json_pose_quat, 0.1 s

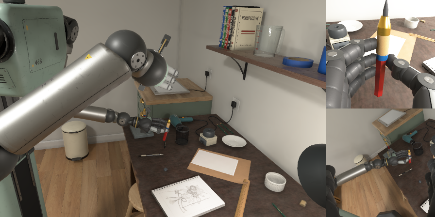R 497 -55 1354, -12 96 -25, 92 1 -38, 126, tips 0 -75 145, 23 74 147, 0 74 147, -23 74 147. L 518 366 940, 98 8 -20, 8 -100 -1, 7, tips 0 14 144, 23 -12 147, 0 -11 146, -23 -11 147. Base. Camera 600 -751 1520, -8 92 -38, 99 10 3
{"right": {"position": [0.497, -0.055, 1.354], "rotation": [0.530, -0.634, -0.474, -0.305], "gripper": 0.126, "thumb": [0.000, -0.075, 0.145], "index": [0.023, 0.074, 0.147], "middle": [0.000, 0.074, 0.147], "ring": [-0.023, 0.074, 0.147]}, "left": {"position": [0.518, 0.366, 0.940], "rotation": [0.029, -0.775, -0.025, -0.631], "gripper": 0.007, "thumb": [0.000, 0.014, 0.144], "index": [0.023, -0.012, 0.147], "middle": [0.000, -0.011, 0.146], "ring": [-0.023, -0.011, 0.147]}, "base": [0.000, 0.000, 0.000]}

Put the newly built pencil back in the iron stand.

{"right": {"position": [0.497, -0.057, 1.354]}, "left": {"position": [0.518, 0.364, 0.941], "rotation": [0.029, -0.774, -0.025, -0.632], "gripper": 0.000, "thumb": [0.000, -0.010, 0.132], "index": [0.023, 0.004, 0.140], "middle": [0.000, 0.006, 0.137], "ring": [-0.023, 0.005, 0.140]}, "base": [-0.007, 0.022, 0.112]}
